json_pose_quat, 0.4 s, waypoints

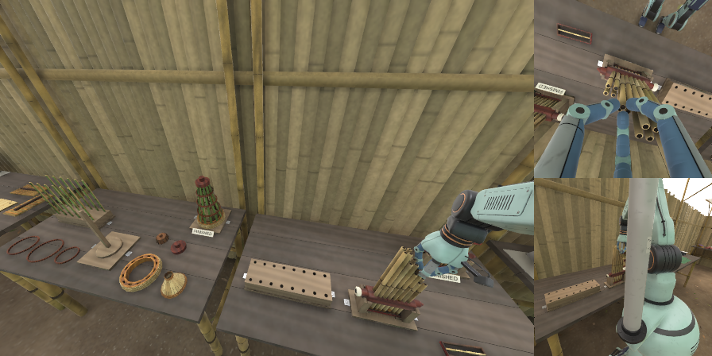R 436 -189 321, 0 1 -100, 21 98 0, 12, tips 0 -14 146, 12 7 147, -11 7 146. Base. Head 11 34. Camera 57 227 854, 82 16 -56, 19 -98 0
{"arm": {"position": [0.436, -0.189, 0.321], "rotation": [0.002, -0.105, -0.995, -0.003], "gripper": 0.012, "thumb": [0.000, -0.014, 0.146], "index": [0.012, 0.007, 0.147], "middle": [-0.011, 0.007, 0.146]}, "base": [0.000, 0.000, 0.000], "head": [0.190, 0.590]}

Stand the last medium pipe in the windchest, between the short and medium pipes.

{"arm": {"position": [0.436, -0.189, 0.328], "gripper": 0.015, "thumb": [0.000, -0.015, 0.146], "index": [0.013, 0.008, 0.147], "middle": [-0.013, 0.008, 0.146]}}
